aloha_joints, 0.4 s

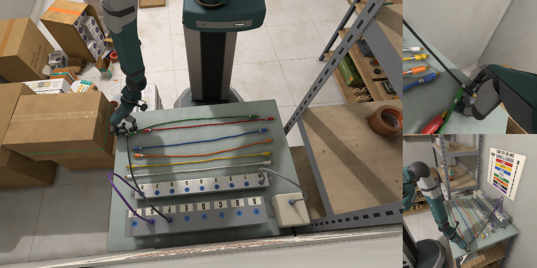R joints 44 63 109 -35 28, 475 -356 -4, 30 10 -95, 41 -91 4, 13, tips 18 28 106, 17 67 108, 6 43 74. Torso joints 708. Base. Camera 884 -10 827, -44 -3 -90, -1 100 -3
[0.762, 1.103, 1.905, -0.615, 0.486, 0.13, 0.018, 0.028, 0.106, 0.017, 0.067, 0.108, 0.006, 0.043, 0.074, 0.708, 0.000, 0.000, 0.000]

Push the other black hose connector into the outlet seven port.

[0.763, 1.109, 1.900, -0.617, 0.484, 0.05, 0.017, 0.032, 0.107, 0.019, 0.059, 0.108, 0.006, 0.043, 0.074, 0.707, 0.000, 0.000, 0.000]
